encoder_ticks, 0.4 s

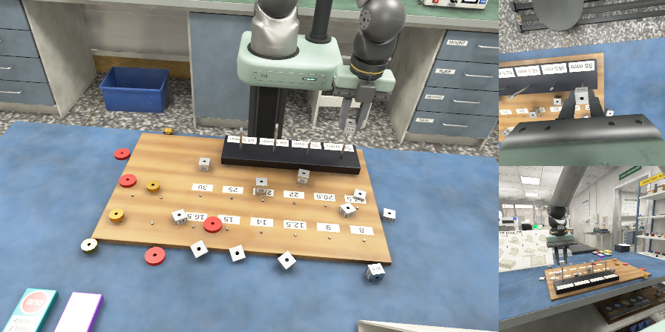R joints -20 27 0 106 -1 49 22, 501 169 136, -2 -3 -100, 0 100 -3, 23. Torso joints 505. Base. Camera 1186 -27 579, -76 -2 -65, -6 100 5
1815,2357,2049,3249,2033,2606,2294,23,505,0,0,2048

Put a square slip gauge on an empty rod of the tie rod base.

1815,2374,2049,3252,2033,2585,2295,0,505,0,0,2048
